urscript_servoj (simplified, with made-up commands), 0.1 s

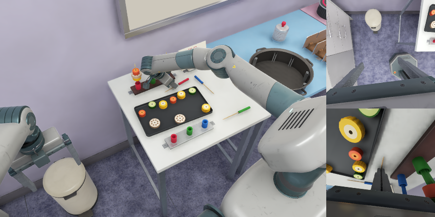R joints 90 6 -123 46 -93 87 -49, 777 -245 17, 0 -55 -84, 100 0 0, 2. L joints -21 128 23 112 122 -75 32, 496 416 294, 0 0 -100, 0 -100 0, 128. Torso joints 666. Base. Camera 21 338 1014, 52 -35 -78, -59 -81 -3
right: servoj([1.5627, 0.1131, -2.1510, 0.8099, -1.6186, 1.5172, -0.8500])
right: rq_move(250)
left: servoj([-0.3718, 2.2397, 0.4009, 1.9533, 2.1360, -1.3041, 0.5656])
left: rq_move(0)
set_torso([0.666])
set_base([0.000, 0.000, 0.0000])

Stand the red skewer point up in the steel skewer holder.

right: servoj([1.5854, 0.1328, -2.1418, 0.8543, -1.6098, 1.5218, -0.8356])
right: rq_move(255)
set_base([0.000, 0.000, -0.0003])
